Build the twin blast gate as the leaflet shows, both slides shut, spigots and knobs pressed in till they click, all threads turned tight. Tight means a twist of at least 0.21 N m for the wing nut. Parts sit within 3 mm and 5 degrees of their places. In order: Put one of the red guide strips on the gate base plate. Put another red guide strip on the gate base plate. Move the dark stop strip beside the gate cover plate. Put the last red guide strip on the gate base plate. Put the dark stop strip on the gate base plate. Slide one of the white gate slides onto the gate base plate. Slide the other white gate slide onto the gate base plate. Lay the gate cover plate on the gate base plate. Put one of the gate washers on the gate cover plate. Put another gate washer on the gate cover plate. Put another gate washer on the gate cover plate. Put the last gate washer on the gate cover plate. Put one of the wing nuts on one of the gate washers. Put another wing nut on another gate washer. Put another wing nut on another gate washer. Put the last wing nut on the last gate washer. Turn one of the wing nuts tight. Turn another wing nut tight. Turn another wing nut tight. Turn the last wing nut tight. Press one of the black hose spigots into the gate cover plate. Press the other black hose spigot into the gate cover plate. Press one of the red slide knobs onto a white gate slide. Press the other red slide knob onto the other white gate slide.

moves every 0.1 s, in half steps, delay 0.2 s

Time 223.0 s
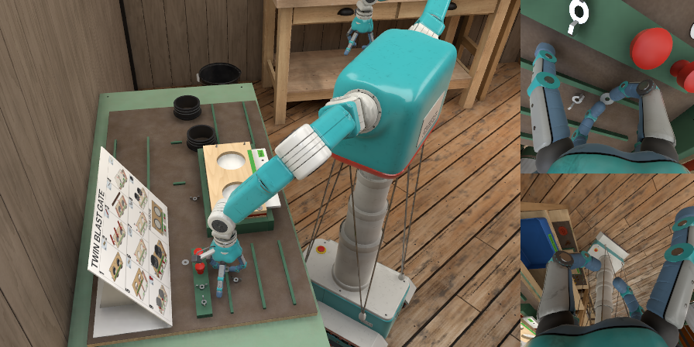C541 R602729699500600500576500435027t500480611i596500608m500521611r405500610e674668706 L483777463501600499402501518014t500514611i585500617m500487611r415500617e526666457

L498432532500508500500
L493430558500512500500i498500501r502500501
L493438580500514500500
L491450596500518500500
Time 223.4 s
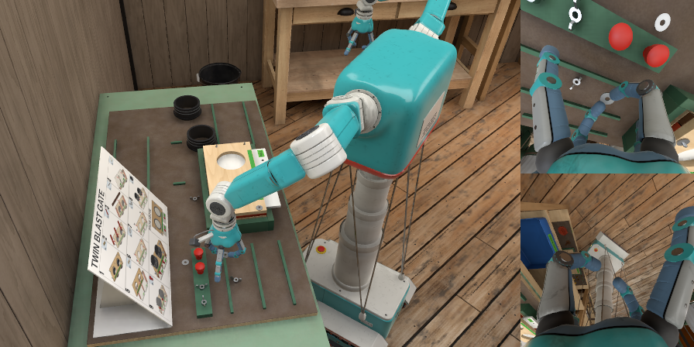C541 R602729699500600500576500435027t500480611i596500608m500521611r405500610e674669706 L482764468500600499402501522014t500514611i581500619m500487611r419500619e534663455

L488460602500520500500
L488470606500520498500
L490476606500520498500
L490480608500522500500
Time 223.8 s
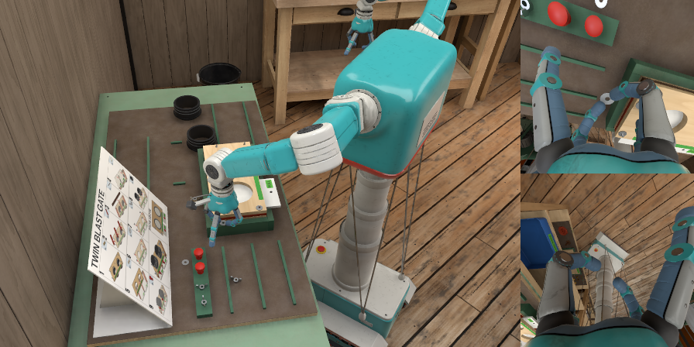C541 R602729699500600500576500435027t500480611i596500608m500521611r405500610e674668706 L480754488500600499406501535014t500514611i580500620m500487611r420500620e533663456

L488484610502522500500
L488488610502520500500
L490492608502520500500
L490492608500522500500
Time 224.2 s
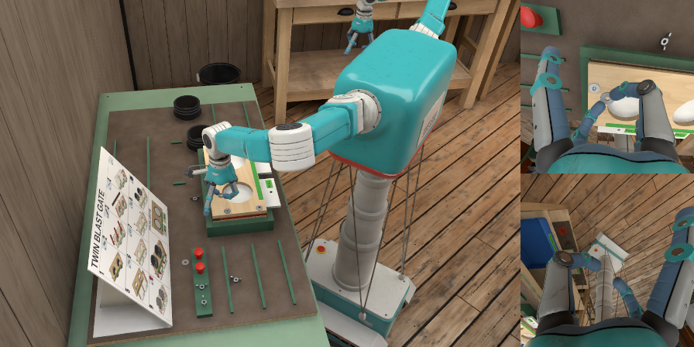C541 R602729699500600500576500435027t500480611i596500608m500521611r405500610e674668706 L477751512501600499413501549014t500514611i580500620m500487611r420500620e520666461

L490494608500522500500e427516563
L490498608502520500500e429512575
L488498608502520500500
L490502608500522500500
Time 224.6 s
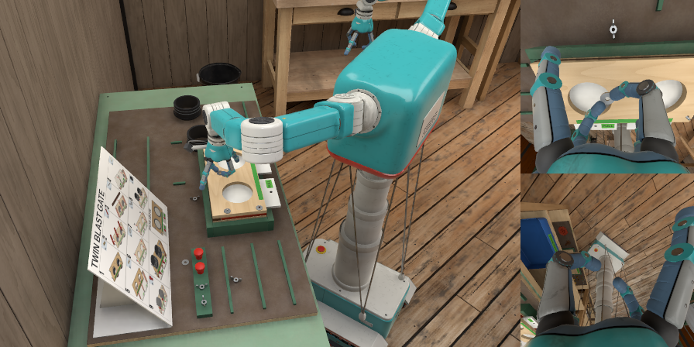C541 R602729699500600500576500435027t500480611i596500608m500521611r405500610e674668706 L474750535500600499422501562014t500514611i580500620m500487611r420500620e505670472

L490504606500522500500
L490506602500520500500
L491508596502518502500
L493512582502516502500
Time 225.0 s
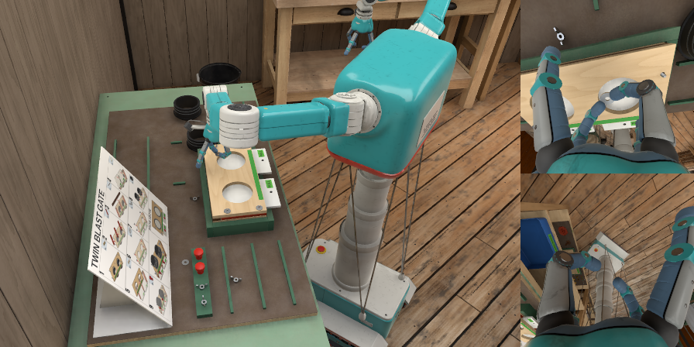C541 R602729699500600500576500435027t500480611i596500608m500521611r405500610e674668706 L472751558501600499432501574014t500514611i580500620m500487611r420500620e491674490

L495514568500514500500
L495516552500510500500
L497518536502508502500
L500516518
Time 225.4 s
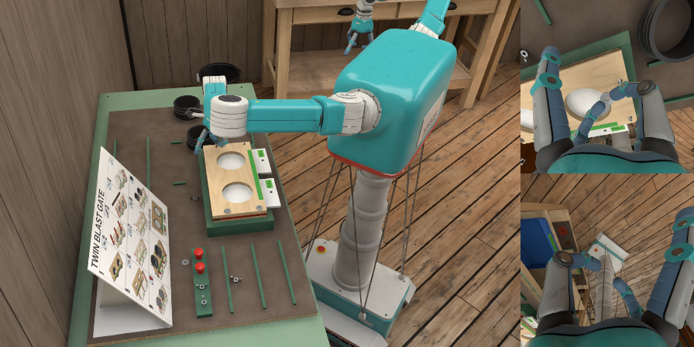C541 R602729699500600500576500435027t500480611i596500608m500521611r405500610e674668706 L470754575501600499441501581014t500514611i580500620m500487611r420500620e484678506

L500512506e498502512
L500506500
hold
hold
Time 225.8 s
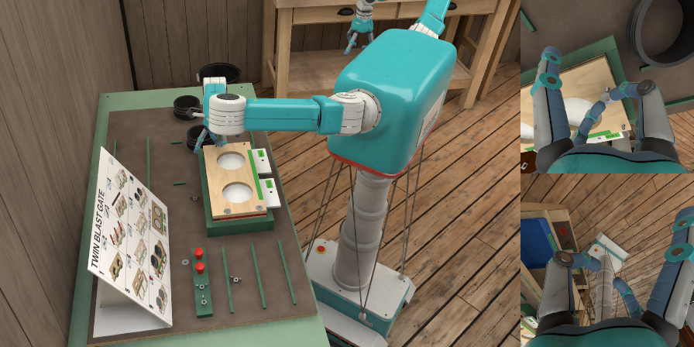C541 R602729699500600500576500435027t500480611i596500608m500521611r405500610e674668706 L469758579500600499443500582014t500514611i580500620m500487611r420500620e483680512

hold
hold
hold
L502496498
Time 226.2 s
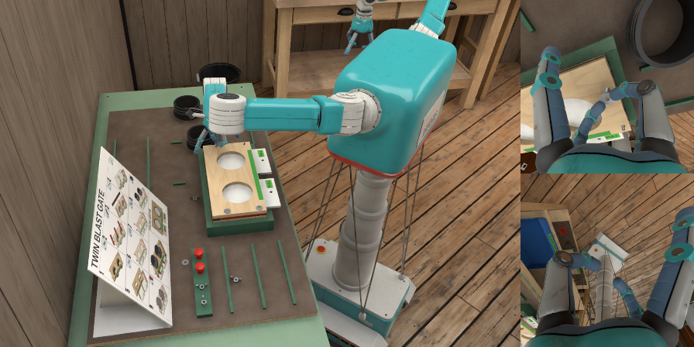C541 R602729699500600500576500435027t500480611i596500608m500521611r405500610e674668706 L469758579500600500443500582014t500514611i580500620m500487611r420500620e483680512

hold
L502496498
hold
hold
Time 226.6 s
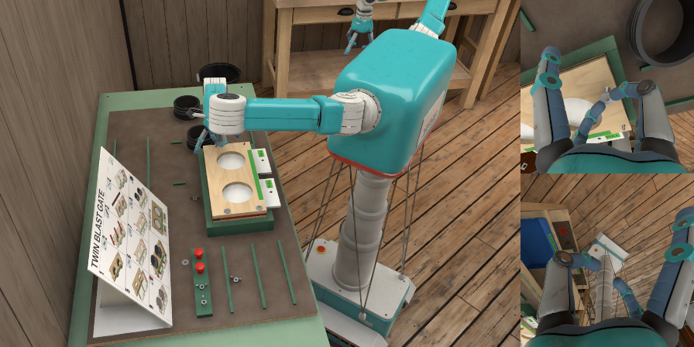C541 R602729699500600500576500435027t500480611i596500608m500521611r405500610e674668706 L469758578500600500443500582014t500514611i580500620m500487611r420500620e483680512

L500498500500500498500
L498500500502500496500
L498502500504500494500
L498506500
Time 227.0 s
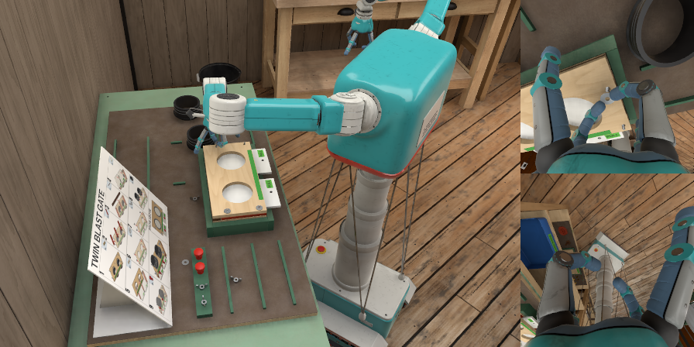C541 R602729699500600500576500435027t500480611i596500608m500521611r405500610e674668706 L469758578501600500443501582014t500514611i580500620m500487611r420500620e483680512

L500508498
L502508498
L502508500
L500508500
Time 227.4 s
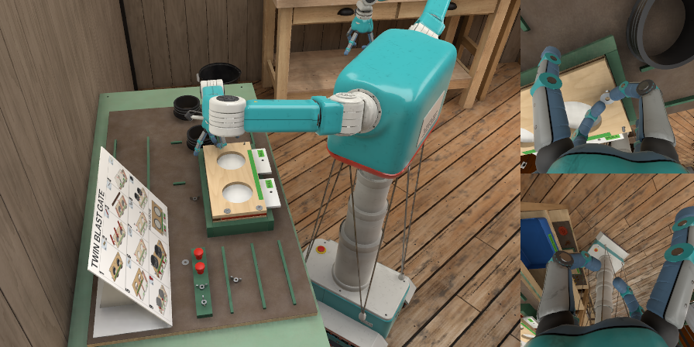C541 R602729699500600500576500435027t500480611i596500608m500521611r405500610e674668706 L469759578503600501443500582014t500514611i580500620m500487611r420500620e483681511

L500496498 B500500500
hold
hold
L502498500
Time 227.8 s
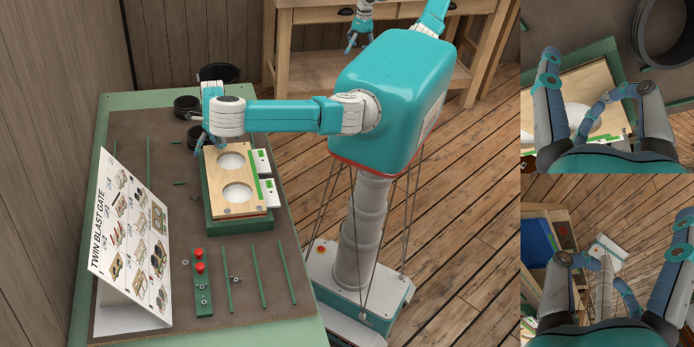C541 R602729699500600500576500435027t500480611i596500608m500521611r405500610e674668706 L469760578503600501443500582014t500513611i580500620m500486611r420500620e483682511

hold
hold
L500494500
L502490500
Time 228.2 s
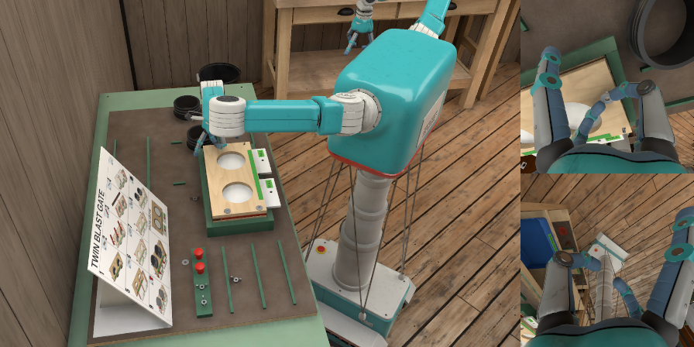C541 R602729699500600500576500435027t500480611i596500608m500521611r405500610e674668706 L469760578503600501443500582013t500513611i580500620m500487611r420500620e483682511

hold
hold
hold
hold
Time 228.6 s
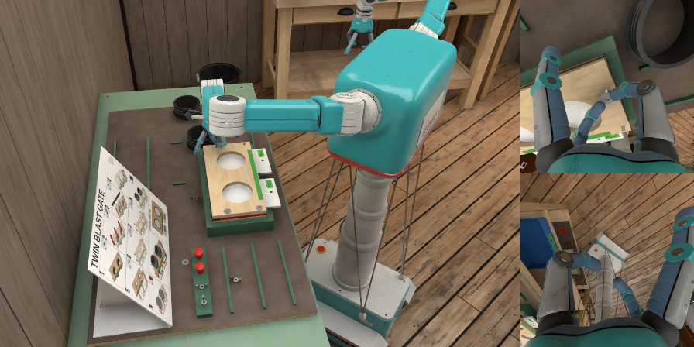C541 R602729699500600500576500435027t500480611i596500608m500521611r405500610e674668706 L469759579503600501443500582013t500514611i580500620m500487611r420500620e483681511

L500498498498500506500
L500500498496500510500
L502502500
L502502500498500504500
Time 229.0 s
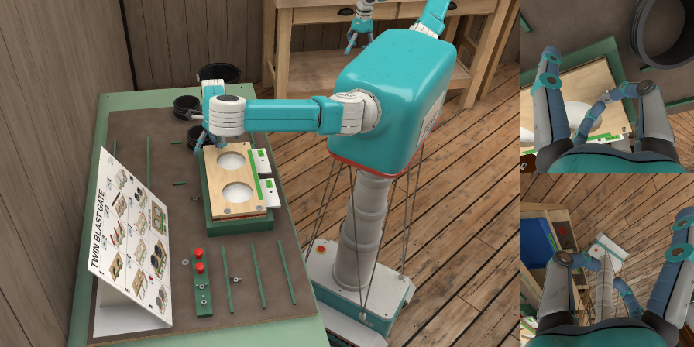C541 R602729699500600500576500435027t500480611i596500608m500521611r405500610e674668706 L469759578500600500443500582013t500514611i580500620m500487611r420500620e483681511

L502504500
L502504500500500500500
L500506498
L502508498
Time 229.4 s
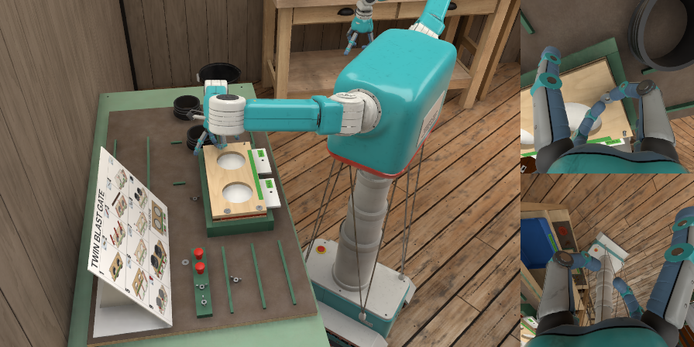C541 R602729699500600500576500435027t500480611i596500608m500521611r405500610e674668706 L469760578497600499443499582013t500514611i580500620m500487611r420500620e483681512

L502508498
L502506498
L502496500
hold
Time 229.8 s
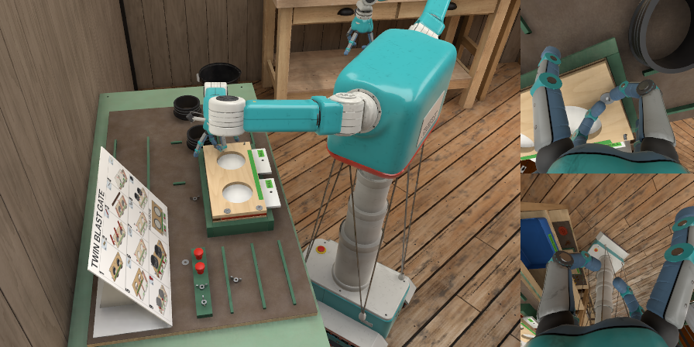C541 R602729699500600500576500435027t500480611i596500608m500521611r405500610e674668706 L469762578498600499443500582013t500514612i580500620m500487611r420500620e483682512

hold
hold
hold
hold
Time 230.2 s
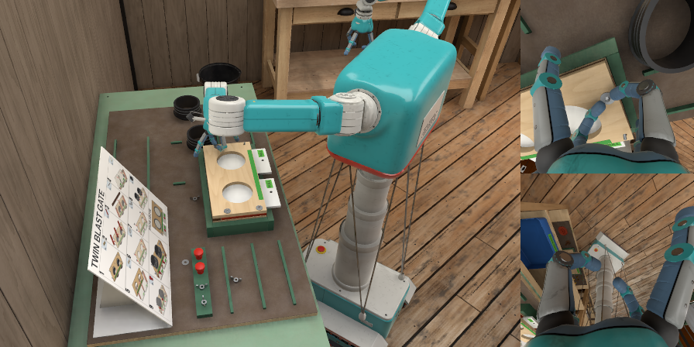C541 R602729699500600500576500435027t500480611i596500608m500521611r405500610e674668706 L469762578498600499443500582013t500514612i580500620m500487611r420500620e483682513

Lt500497498m500504497
L502496498t500499499m500501499
Lt500501500m500499500
Lt500503500m500497500
Lt500504500m500496500
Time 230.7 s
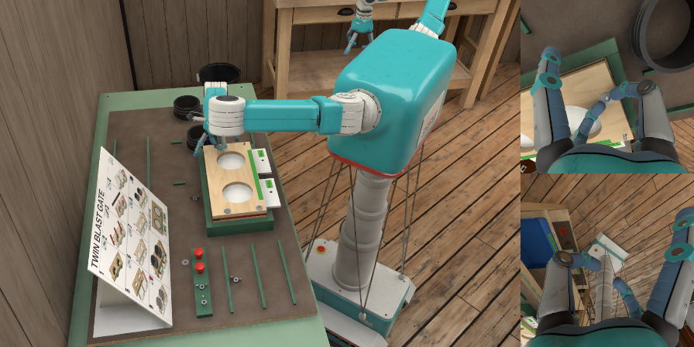C541 R602729699500600500576500435027t500480611i596500608m500521611r405500610e674668706 L469761578498600499443500582014t500514612i580500620m500487611r420500620e483682512

L500496500t500506500i506500496m500493500r494500496
Li511500493r489500493
Li511500493r489500493
Li511500492r489500492
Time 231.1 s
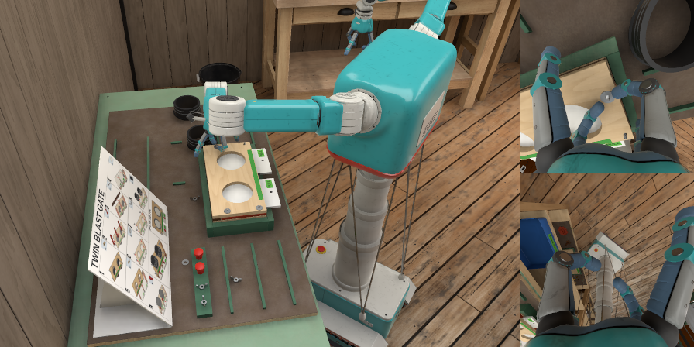C541 R602729699500600500576500436027t500480611i596500608m500521611r405500610e674668706 L469761578498600499443500582021t500518612i581500619m500484611r419500619e483682512

hold
Li505500496r495500496
hold
hold
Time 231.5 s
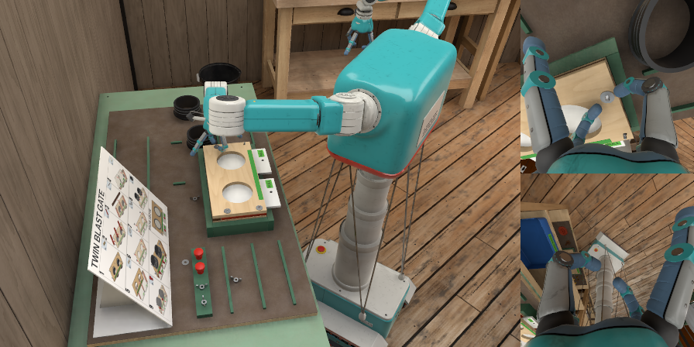C541 R602729699500600500576500436027t500480611i596500608m500521611r405500610e674668706 L469761578498600499443500582028t500521612i593500611m500480611r407500611e483682512

L502484498t500499499
L502472498
L500470500
L500480500
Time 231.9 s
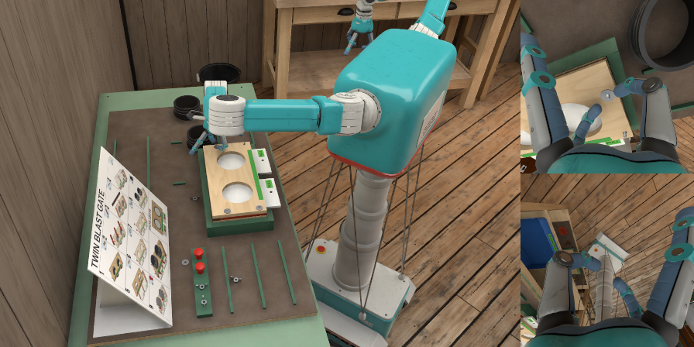C541 R602729699500600500576500436027t500480611i596500608m500521611r405500610e674668706 L469759578498600499443499582028t500521611i596500609m500480611r404500609e483682512

L500488500
hold
hold
hold
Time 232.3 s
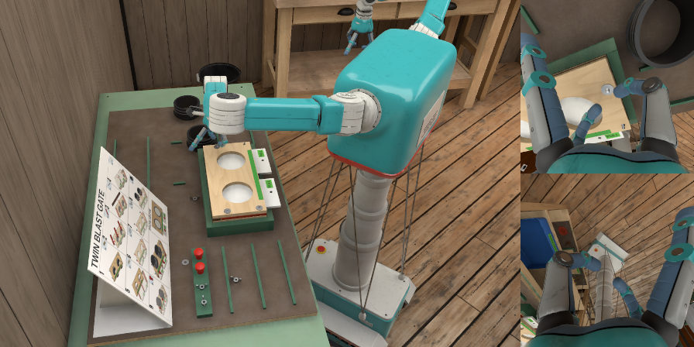C541 R602729699500600500576500435027t500480611i596500608m500521611r405500610e674668706 L469756578498600499443500582027t500520611i596500609m500480611r404500609e483680512

Lt500502502i499500500m500498502r501500500
Lt500513510i494500505m500487510r506500505
Lt500530515i486500510m500468515r514500510
Lt500542511i481500512m500457511r519500512
Lt500539503i482500510m500461503r518500510
Lt500525498m500474498
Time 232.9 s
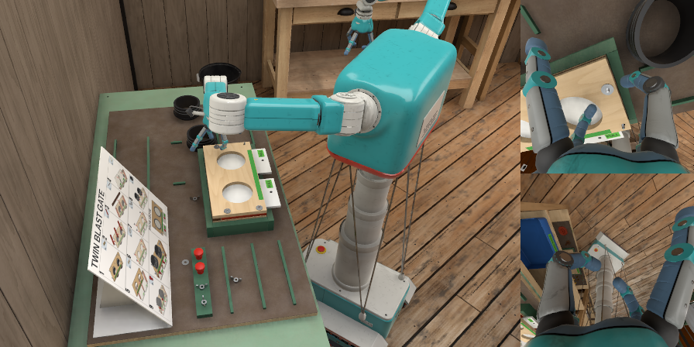C541 R602729699500600500576500435027t500480611i596500608m500521611r405500610e674668706 L469756578498600499443500582066t500540624i588500615m500461624r412500615e483680512

hold
Lm500495498
hold
L498496492500502500500t500492499i491500500m500508499r509500500
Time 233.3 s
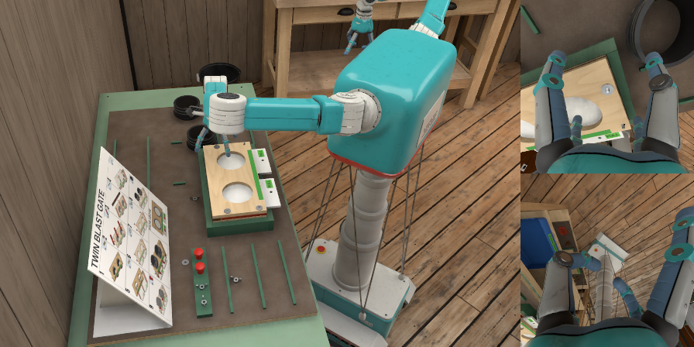C541 R602729699500600500576500435027t500480611i596500608m500521611r405500610e674668706 L469756578498600499443500582126t500572624i574500623m500427624r426500623e483680512

L492492480500508500500t500488500i487500501m500512500r513500501
L486490468500512500500i488500500m500511500r512500500
L481492458500516500500t500492500i489500500m500511500r511500500
L479492450500518500500t500494500i489500500m500511500r511500500
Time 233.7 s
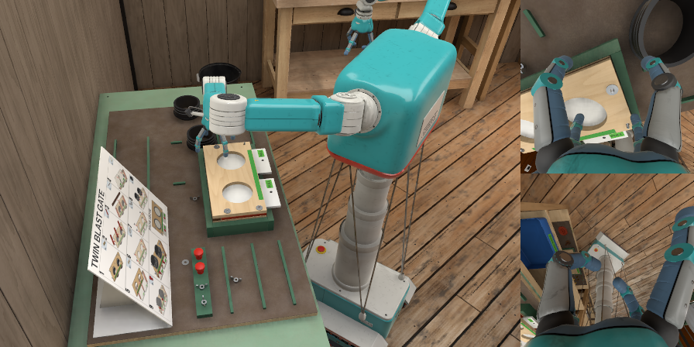C541 R602729699500600500576500435027t500480611i596500608m500521611r405500610e674668706 L468755576498600499446500584113t500563624i563500624m500437624r437500624e484679510

L475492444500520500500t500495500i489500500m500511500r511500500
L473494438500522500500t500495500i489500500m500511500r511500500
L471496434500524500500t500494500i489500500m500511500r511500500
L471496432500524500500t500492500i489500500m500511500r511500500
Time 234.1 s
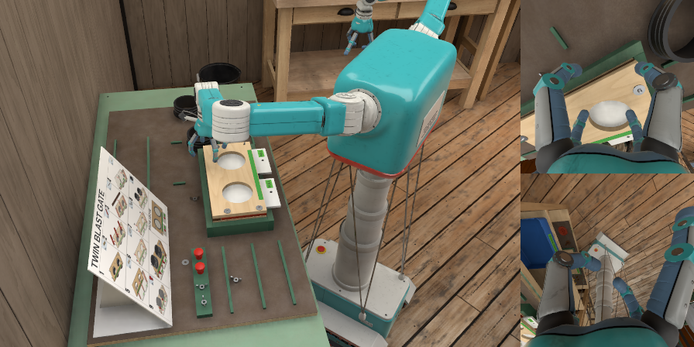C541 R602729699500600500576500435027t500480611i596500608m500521611r405500610e674668706 L462754565498600499459500591093t500555624i551500624m500449623r449500623e486678501

L473496428500526500500t500492500i488500500m500512500r512500500
L475496426500526500500t500491500i488500500m500512500r512500500
L477498428500526498500t500492500i488500500m500512500r512500500
L477498428500526498500t500489500i487500500m500513500r513500500
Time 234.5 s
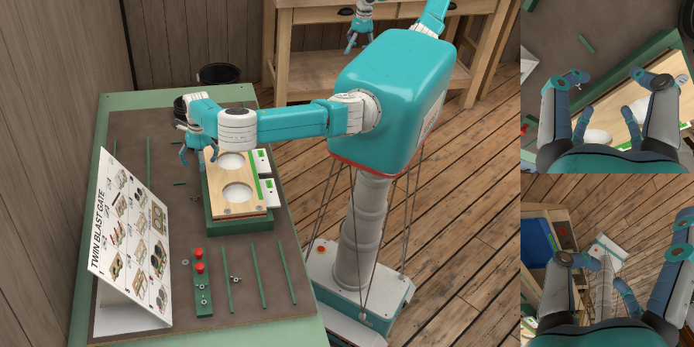C541 R602729699500600500576500435027t500480611i596500608m500521611r405500610e674668706 L457754550498600500476500597072t500547624i538500624m500462624r462500624e490677491

L477498426500526500500t500488500i487500500m500513500r513500500
L481500424500526500500t500487499i494500499m500506499r506500499
L485500424498526500500t500486499i493500499m500507499r507500499
L487500424498526500500t500491499i497500499m500503499r503500499
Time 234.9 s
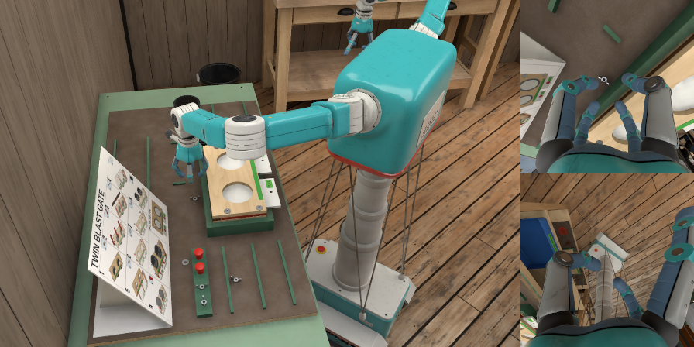C541 R602729699500600500576500436027t500480611i596500608m500521611r405500610e674668706 L452754534499600501495499600045t500534624i524500624m500476624r476500624e495676482

L489502424500526500500t500491496i483500493m500517493r517500493
L491502424500528500500t500498500i498500500m500502500r502500500
L495502422500528500500t500493498i490500496m500510496r510500496
L497504422500526500500t500482491i479500486m500521486r521500486
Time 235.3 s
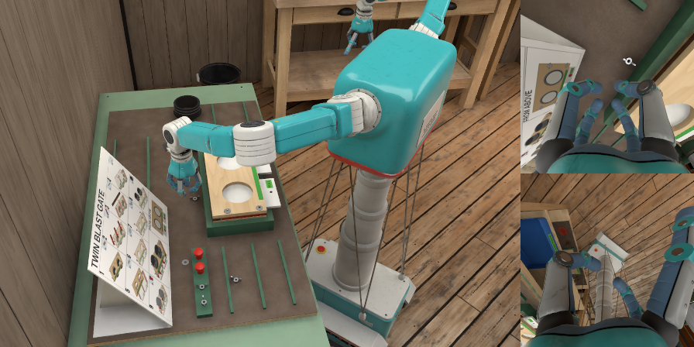C541 R602729699500600500576500436027t500480611i596500608m500521611r405500610e674668706 L449755518500600500515500599022t500521621i515500621m500485620r485500621e501675475

L497506424498526500500t500500501i503500502m500497502r497500502
L501508424498526500500t500495498i493500497m500507497r507500497
L503508424500524500500t500509506i513500507m500488506r487500507
L505510426500524500500t500505503i510500504r490500504
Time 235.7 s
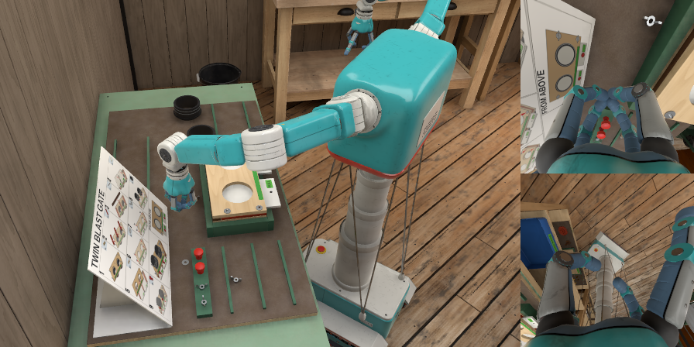C541 R602729699500600500576500435027t500480611i596500608m500521611r405500610e674668706 L449756501500600500534500594009t500513619i508500618m500491619r492500618e506674470

L505514426500524500500
L505516430500524500500
L505516434498522500500
L507520442498520500500
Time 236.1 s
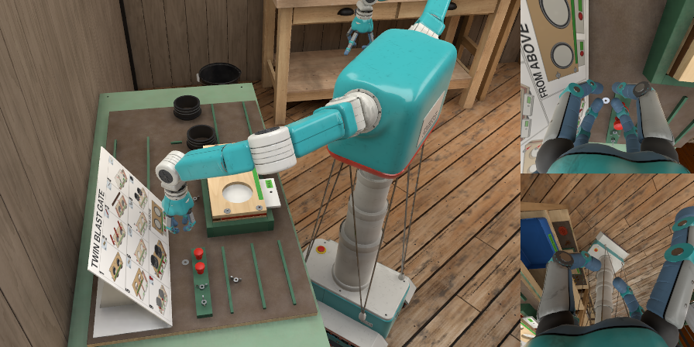C541 R602729699500600500576500436027t500480611i596500608m500521611r405500610e674668706 L450759485500600500550500586023t500519623i518500623m500482623r482500623e510672466

L507522452500516500500
L505524462500512500500
L502526472500508500500
L504526480500506500500
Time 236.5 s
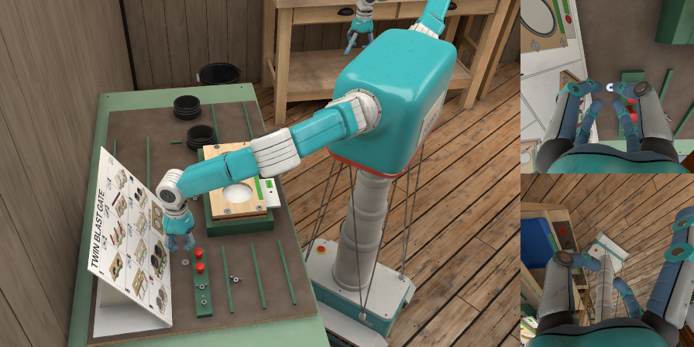C541 R602729699500600500576500435027t500480611i596500608m500521611r405500610e674668706 L451764474500600500561500579025t500519623i519500623m500481623r481500623e512673465

L502522488500504500500
L502518494
L500514498
L502508498
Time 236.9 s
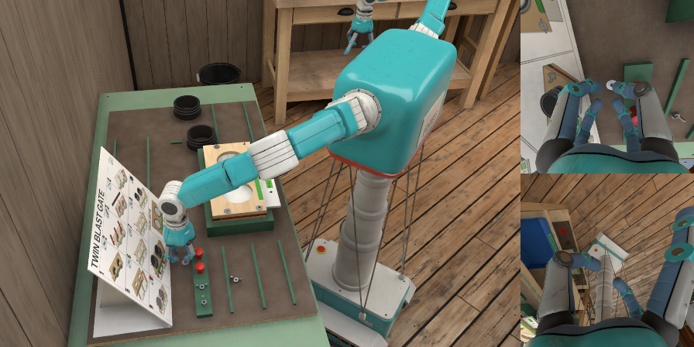C541 R602729699500600500576500435027t500480611i596500608m500521611r405500610e674668706 L451770470500600500565500576025t500519623i519500623m500481623r481500623e511675465

L502502500
hold
hold
L500498500
hold
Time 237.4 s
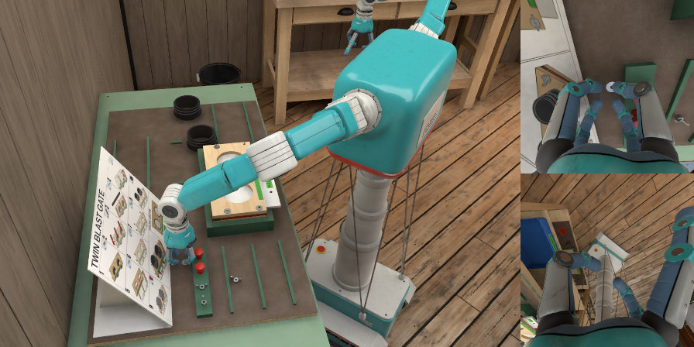C541 R602729699500600500576500435027t500480611i596500608m500521611r405500610e674668706 L451772470500600500565500576025t500519623i519500623m500481623r481500623e510676465

L500502498500502502500e494496506
L500506498e494498506
L500506500
L502508498
L500506498
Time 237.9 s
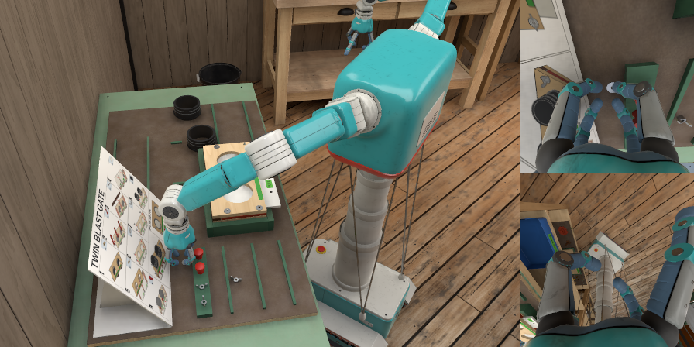C541 R602729699500600500576500435027t500480611i596500608m500521611r405500610e674668706 L451772470499600500565501576025t500519623i519500623m500481623r481500623e509676466

L500506498
L502508498
L502508498
L500506498
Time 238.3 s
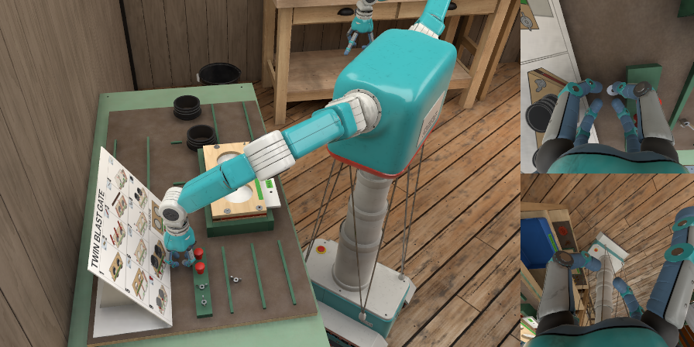C541 R602729699500600500576500435027t500480611i596500608m500521611r405500610e674668706 L451774469499600500565501576025t500519623i519500623m500481623r481500623e509677466

L500506500
L500498500
hold
L500498500
